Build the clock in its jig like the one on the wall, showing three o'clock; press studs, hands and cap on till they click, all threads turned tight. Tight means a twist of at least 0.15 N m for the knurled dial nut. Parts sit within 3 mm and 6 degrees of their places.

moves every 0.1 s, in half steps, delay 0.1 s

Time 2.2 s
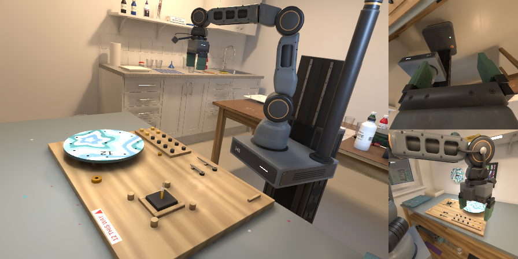C520 R501526521500600500456500590094e582471494

hold
B502500494
B508500480
B515499461
R498502501 B521499446
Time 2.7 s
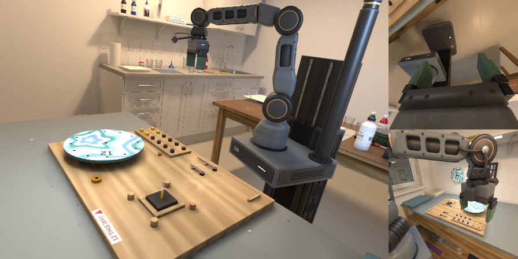C520 R501526523500600500459500591094e581471494

B524499440
B524499441
B520499449
B514499464
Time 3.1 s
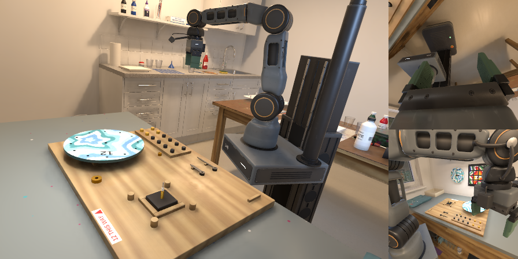C520 R497526538500600500476500597094e572471494

B507500484
R501498498 B503500503
B503500520
B506500535
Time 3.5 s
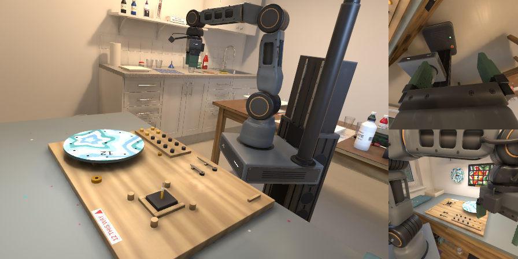C520 R496526541500600500479500598094e568471495

R499500498 B509500548
B511500558
B512501566
B513501571
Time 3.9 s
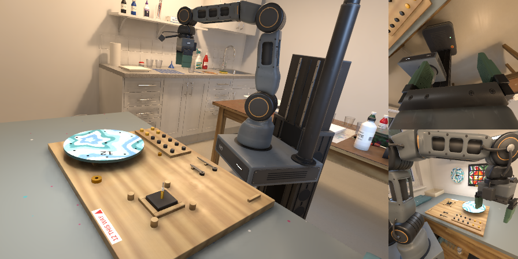C520 R486526525500600500465500594094e565471491

R499500498 B514501573
B514501572
B513501570
B512501562
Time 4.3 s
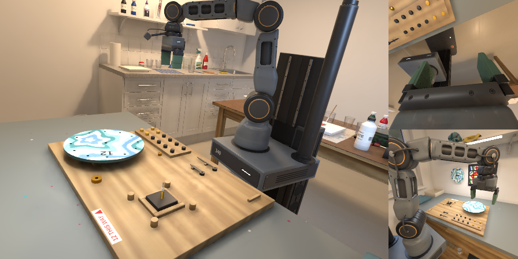C520 R476526499500600500446500584094e560471484

R501500502 B510501552
B508500539
B505500525
B502500512
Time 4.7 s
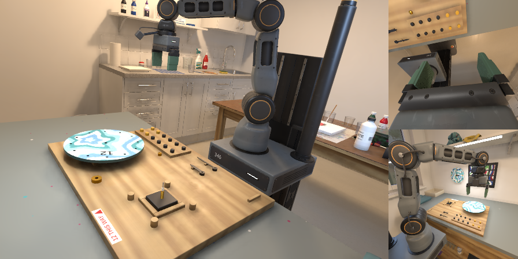C520 R472526482500600500434500575094e558471478

R499500502
hold
hold
R500500500
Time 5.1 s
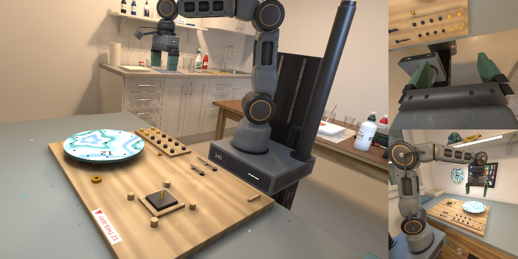C520 R472526481500600500433500574094e557471477

hold
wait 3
R497502503502500501500
R493506511506498502500
R489510520511496505500
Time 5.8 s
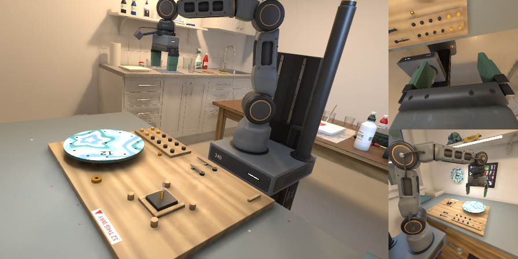C520 R472526482500600501433499574094e557471477

R487512527515492506500
R483514535519490507500
R477516541525488509500
R471518548528484512500
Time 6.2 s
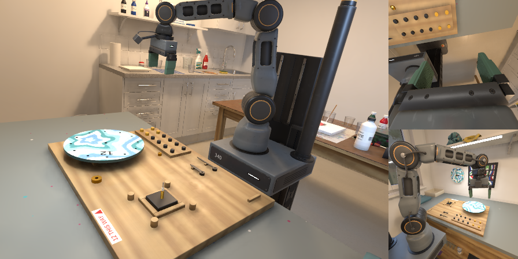C520 R468529488495599513429487569094e556471477

R468516551530480512500
R462516556536476512500
R458514557541470511500
R453510554541464511500
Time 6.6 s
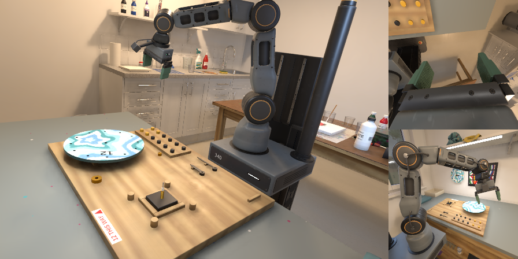C520 R461533500483592535421466551094e554471478

R449506551543458509500
R445506543545452508500
R440506532546446506500
R440510517547440502500
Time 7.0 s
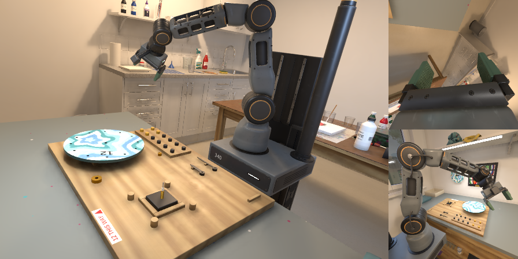C520 R450535510463576553413451510094e551472478

R437514502546432500500
R442522485545428495500
R449532468542424490500
R455544451541416486500
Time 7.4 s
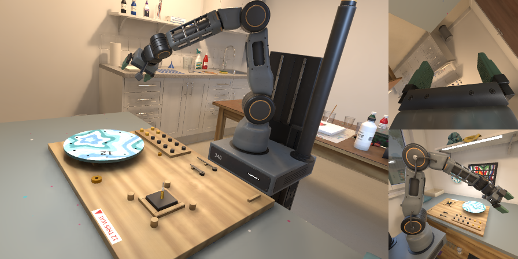C520 R437539509438560550422460451094e546473478

R466558431534410482500
R482560412517412484500
R494542405494424490500
R502518405480434499500
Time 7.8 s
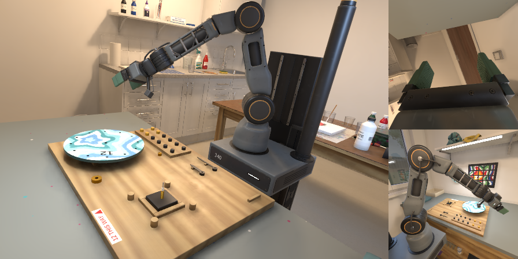C520 R431550493423562515465479409094e542474479

R508498407472440505500
R511484410471442509500
R519474414472444513500
R526464418473446518500
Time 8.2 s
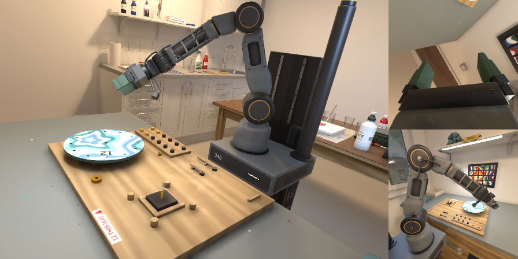C520 R433550474424557469508460409094e542474480

R532454428471448523500
R536446435471452525500
R537442446470456527500
R541444455470458527500
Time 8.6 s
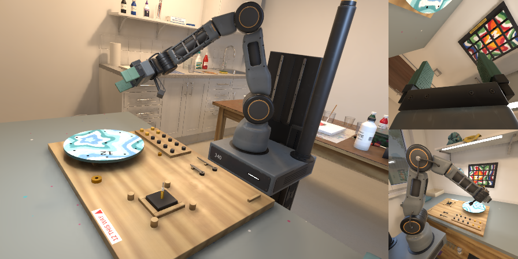C520 R440540459434534433546448428094e543474481

R536468472466464512500
R519516492464474480500
R502562507465484453500
R496580514470492442500
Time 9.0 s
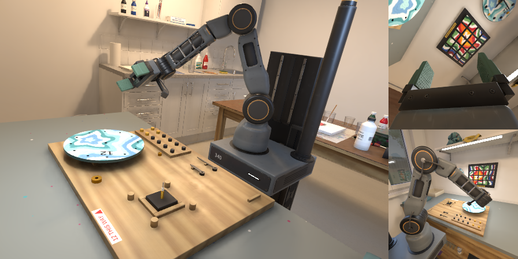C520 R446538455451515414557432455094e538476483

R500578515476494442500
R504570516481496447500
R507564514482496452500
R508554510484496459500
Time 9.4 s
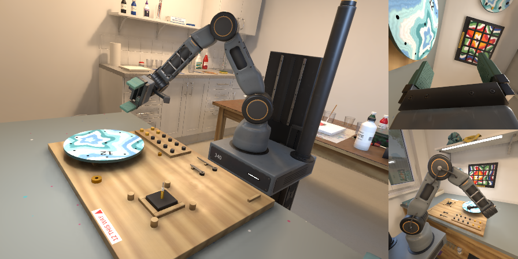C520 R447554458462518409525407472094e524483488

R508546508488496466500
R506538508491498471500
R506530508492498477500
R505522505494498484500
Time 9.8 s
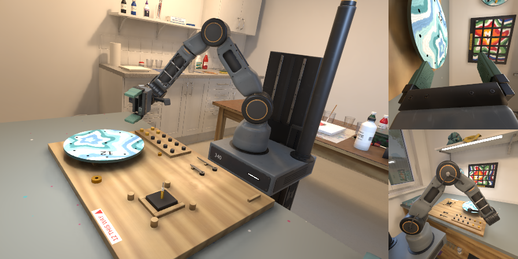C520 R448564460469518407501402481094e517489491

R503512503496500491500
R502506501499500496500
hold
hold
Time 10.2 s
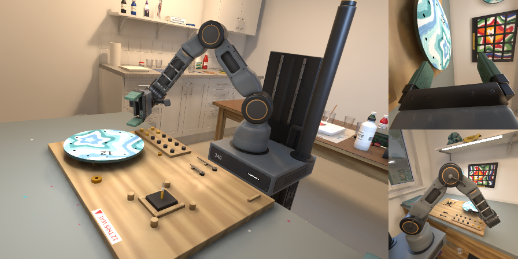C520 R449566460470517406495401484094e515491492

R502520492500500500480
R504540486
R501546482
R499538481
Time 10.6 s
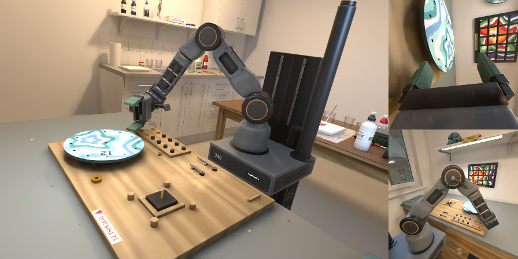C520 R449572459471517406495401484093e513493492

R495528478
R493520473
R490512468
R490508468
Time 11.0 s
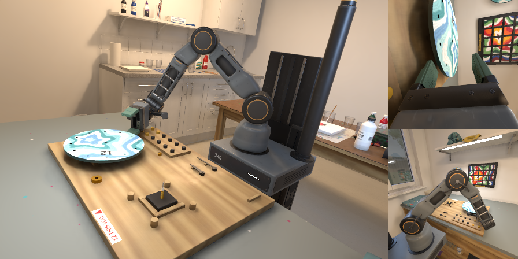C520 R448577453470517406495401484074e509497490

R491506471
R494504476
R497502487
hold
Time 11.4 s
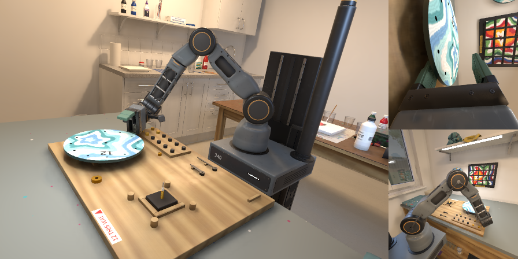C520 R446578447470517406495402483074e507498487

R500500500
R500500500500500500460
R500500500500500500460
R500500500500500500460
hold
R500500500500500500460
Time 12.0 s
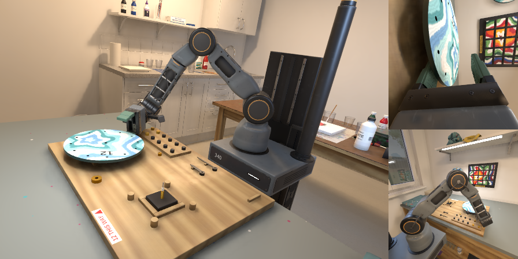C520 R446579447470517406495402483065e507498487

R500498500500500500460
R500498500500500500460
R500500500500500500461
hold
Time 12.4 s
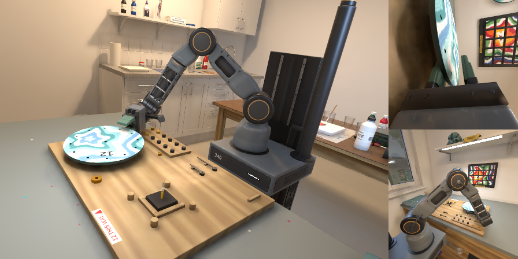C520 R446578447470517406495402483030e507498487

hold
hold
hold
hold
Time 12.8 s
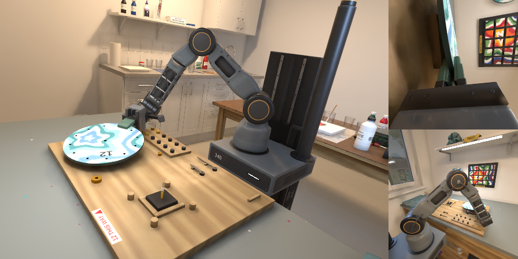C520 R446578447470517406495401484008e507498487

hold
R504478493499502502500
R511456480495508503500
R525452451493518504500
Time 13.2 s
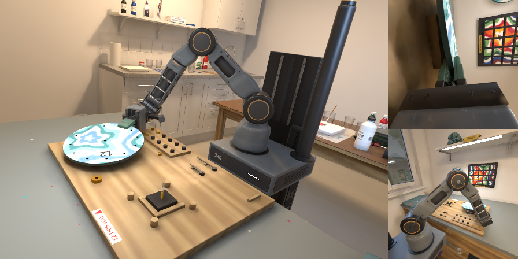C520 R447577447470516406495401485008e508497486

R537466423491526504500
R545480408491530502500
R549488409491530502500
R550492412493532504500
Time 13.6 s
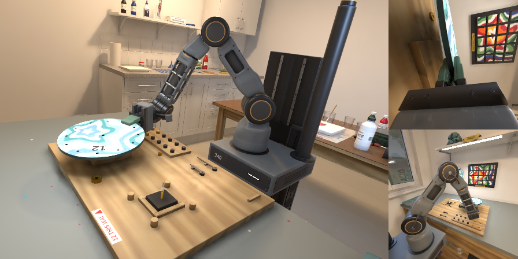C520 R453570432452511413495401490008e516488476

R552498412493532504500
R556500413493532504500
R559500418495532503500
R564500422498532501500
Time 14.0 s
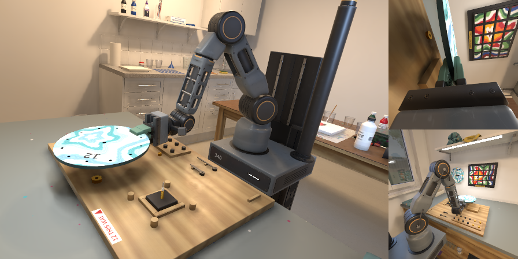C520 R464569413431507428495400495008e524485460

R567500425498532501500
R571500428498532501500
R576498431498532501500
R581498435498532501500
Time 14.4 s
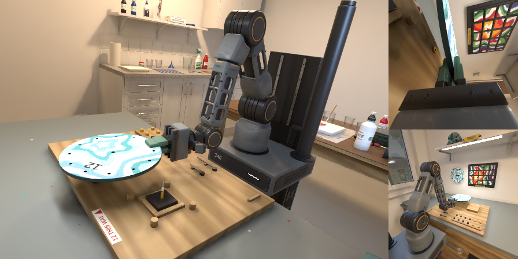C520 R479569397415506447495400496008e537485442

R582498439498532499500
R586500442498532499500
R587502446498532501500
R585504452499530502500
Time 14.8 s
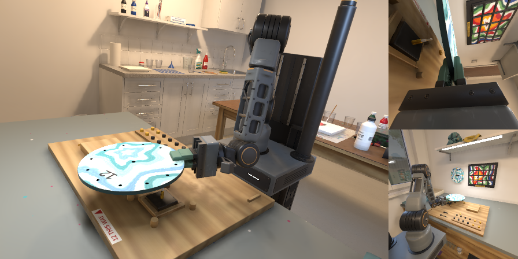C520 R496569384405506471494400498008e553487430

R575504458500526500500
R556502467500520500500
R539500477499514502500
R522500487499508502500
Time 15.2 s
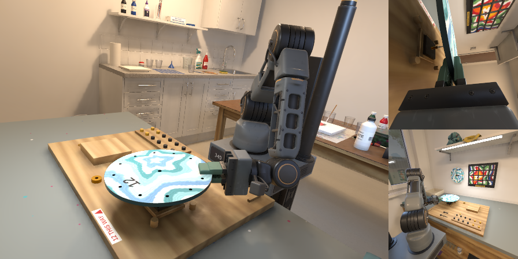C520 R513570374401506491494400499008e564493422

R512500495499504502500
hold
R501498498
hold
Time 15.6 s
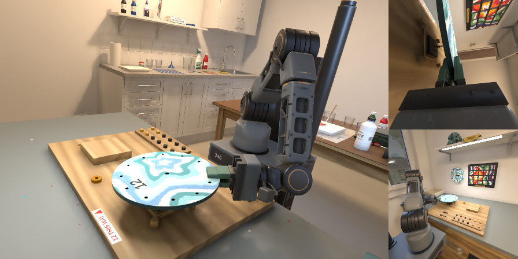C520 R516570372400506495494400499008e566495420

hold
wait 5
R494506500501506504500
R487514501500512506500
R489522501
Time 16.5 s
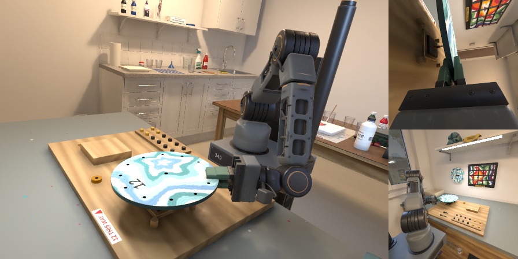C520 R515571372400504498496400499008e566496419

R496526501
R499524502
R500522500
R500518500
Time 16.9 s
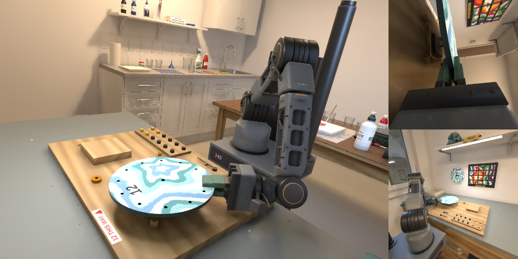C520 R514577373400504500496400499008e565500415

R500514500500500500500
R500510500501500498500
R500506500501500496500
R500504500501500496500
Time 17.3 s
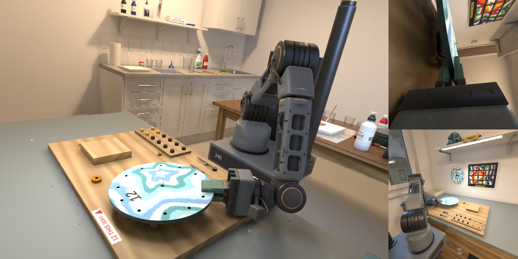C520 R514580373400505500495400499008e565502414

R499502502499500496500
R498500501499500496500
R498500499501500496500
R500502500501500498500
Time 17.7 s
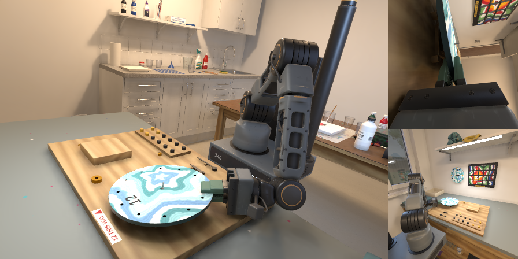C520 R514581373401510500490401499008e565501415

hold
R500502500501500498500
R500502500
hold
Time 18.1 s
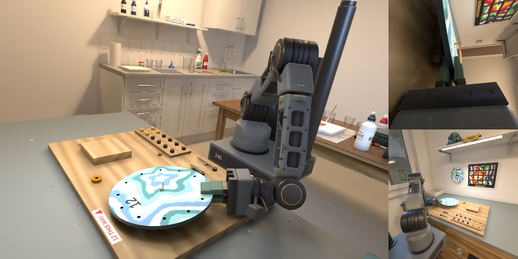C520 R514581372401513500487401499008e565501415

hold
R500500500498500499540
R500500500498500499540
R499500502500500500540
R500500500502500501540
